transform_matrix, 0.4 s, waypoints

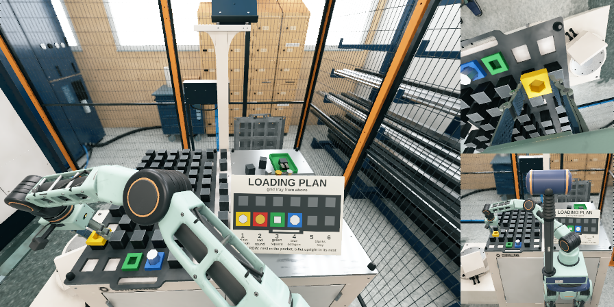R 419 576 122, 26 -1 -96, 5 100 0, 54. Base. Camera 9 130 707, 84 -4 -54, -5 -100 0
matrix: -0.963 0.048 0.264 0.419 0.047 0.999 -0.010 0.576 -0.264 0.003 -0.964 0.122; gripper: 0.054
base: 0.000 0.000 0.000

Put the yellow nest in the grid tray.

matrix: -0.965 0.015 0.263 0.384 0.017 1.000 0.006 0.626 -0.263 0.010 -0.965 0.062; gripper: 0.045
